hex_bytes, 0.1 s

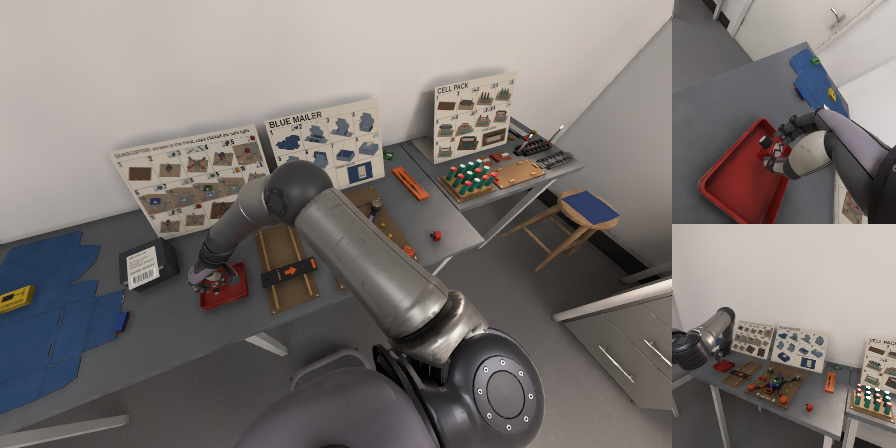R -338 605 215, 1 100 0, -94 0 -35, 23, tips 12 19 104, 20 54 105, 5 55 105, -9 36 47. Base. Head -22 55. Camera 665, 0 82 57, 100 0 0

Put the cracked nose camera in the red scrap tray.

8007F4889800800800E5881180680C8008008007F880180C800800800800800800800800
